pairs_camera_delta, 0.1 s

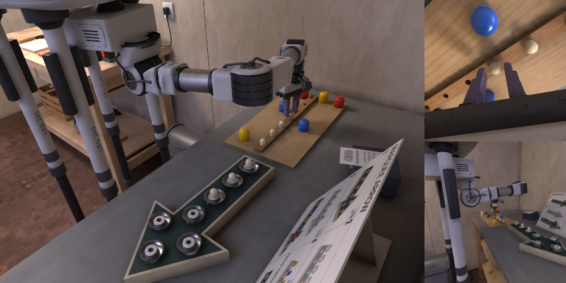R 283 -108 1094, 8 82 56, -86 34 -39, 30. Base. Camera 597, -7 -82 -56

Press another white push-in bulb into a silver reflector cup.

position x=+1 y=+11 z=+9
